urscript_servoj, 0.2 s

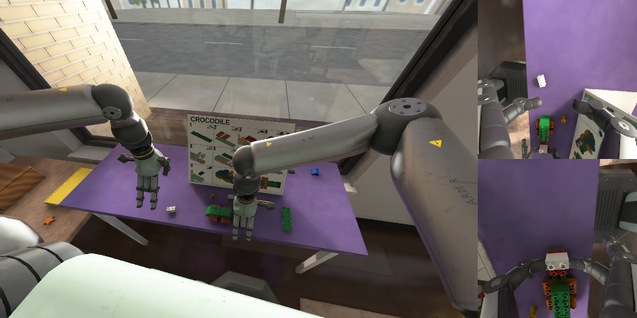R joints 99 0 -112 108 -67 2 13, 381 51 21, -1 0 -100, -100 -6 1, 27, tips 0 -23 128, 23 77 145, 0 21 130, -23 82 144. L joints 127 71 -124 128 -84 9 -32, 395 361 132, 0 1 -100, 100 6 0, 43, tips 0 31 129, 23 -100 132, 0 -30 131, -23 -99 132. Torso joints 595. Base. Camera 132 19 612, 66 14 -73, 21 -98 0
servoj([1.7235, 0.0049, -1.9463, 1.8788, -1.1702, 0.0411, 0.2204]) # right
rq_move(201) # right
set_thumb([0.000, -0.023, 0.128]) # right
set_index([0.023, 0.077, 0.145]) # right
set_middle([0.000, 0.021, 0.130]) # right
set_ring([-0.023, 0.082, 0.144]) # right
servoj([2.2157, 1.2373, -2.1723, 2.2402, -1.4660, 0.1622, -0.5576]) # left
rq_move(168) # left
set_thumb([0.000, 0.031, 0.129]) # left
set_index([0.023, -0.100, 0.132]) # left
set_middle([0.000, -0.030, 0.131]) # left
set_ring([-0.023, -0.099, 0.132]) # left
set_torso([0.595])
set_base([0.000, 0.000, 0.0000])

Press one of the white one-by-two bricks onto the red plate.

servoj([1.7229, 0.0047, -1.9471, 1.8786, -1.1698, 0.0403, 0.2204]) # right
rq_move(231) # right
set_thumb([0.000, -0.018, 0.126]) # right
set_middle([0.000, 0.013, 0.127]) # right
rq_move(167) # left
set_index([0.023, -0.103, 0.128]) # left
set_ring([-0.023, -0.103, 0.128]) # left
set_base([0.000, 0.000, -0.0001])
